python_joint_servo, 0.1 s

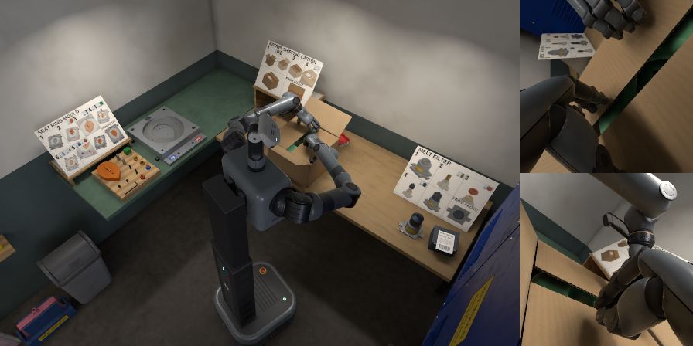R joints 67 19 -76 78 110 -11 -42, 551 256 232, 11 57 -82, 14 80 58, 0, tips 16 41 122, 24 52 124, 6 51 124, -13 52 121. L joints 33 55 -19 76 88 -68 -77, 655 374 218, 32 9 -94, -25 97 1, 96, tips 17 11 122, 29 -106 124, 6 -107 125, -18 -107 121. Torso joints 836. Base. Camera -487 -825 1694, 37 55 -75, 82 -57 -2
right.servo_j([1.169, 0.325, -1.327, 1.362, 1.912, -0.198, -0.734])
right.gripper.move(0.000)
right.move_thumb(0.016, 0.041, 0.122)
right.move_index(0.024, 0.052, 0.124)
right.move_middle(0.006, 0.051, 0.124)
right.move_ring(-0.013, 0.052, 0.121)
left.servo_j([0.567, 0.954, -0.334, 1.334, 1.533, -1.185, -1.346])
left.gripper.move(0.096)
left.move_thumb(0.017, 0.011, 0.122)
left.move_index(0.029, -0.106, 0.124)
left.move_middle(0.006, -0.107, 0.125)
left.move_ring(-0.018, -0.107, 0.121)
torso.move(0.836)
base.move(0.000, 0.000, 0.000)

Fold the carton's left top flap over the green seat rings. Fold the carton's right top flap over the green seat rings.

right.servo_j([1.102, 0.458, -1.209, 1.486, 1.954, -0.324, -0.812])
right.move_thumb(0.015, 0.042, 0.122)
right.move_index(0.024, 0.050, 0.124)
right.move_middle(0.006, 0.050, 0.124)
left.servo_j([0.568, 0.950, -0.334, 1.323, 1.536, -1.184, -1.354])
left.move_thumb(0.020, 0.008, 0.123)
left.move_index(0.029, -0.107, 0.124)
